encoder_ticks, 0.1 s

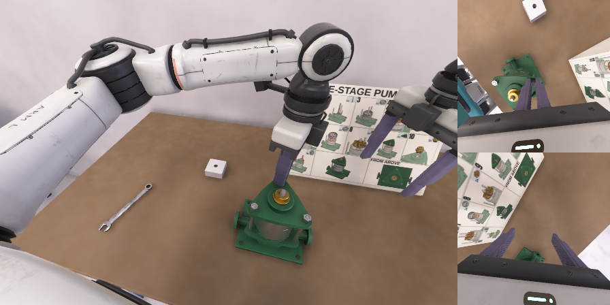R joints 118 33 -114 82 -65 86 100, 522 -200 180, 0 1 -100, -84 -55 0, 100. L joints 97 13 -84 89 97 -98 -27, 443 13 155, 0 1 -100, 97 -23 0, 12. Torso joints 354. Base. Head 21 43. Camera 148 30 479, 69 26 -68, 36 -93 0
3396,2423,749,2982,1305,3025,3185,100,3157,2201,1092,3058,3152,929,1740,12,354,0,0,2048,2286,2532

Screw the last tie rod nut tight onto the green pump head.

3394,2424,747,2984,1303,3022,3185,100,3141,2200,1107,3061,3138,925,1419,0,357,0,0,2048,2286,2532
